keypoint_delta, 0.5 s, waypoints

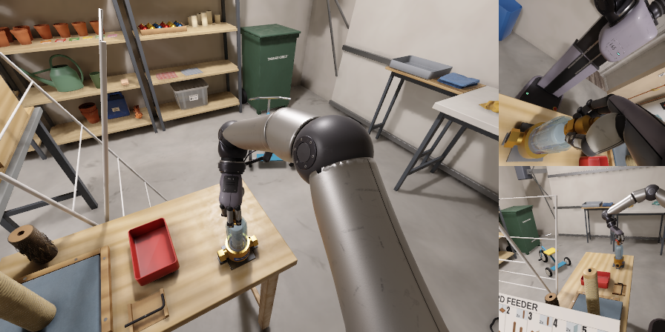R -34 470 348, 0 100 0, -9 0 -100, 20, tips 14 24 104, 21 56 105, 5 57 105, -8 34 51. Base. Camera 652, 0 66 75, 100 0 0

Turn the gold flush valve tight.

R499500501522500464479499532t502527488i496487495m500486494r500501497 B500500500
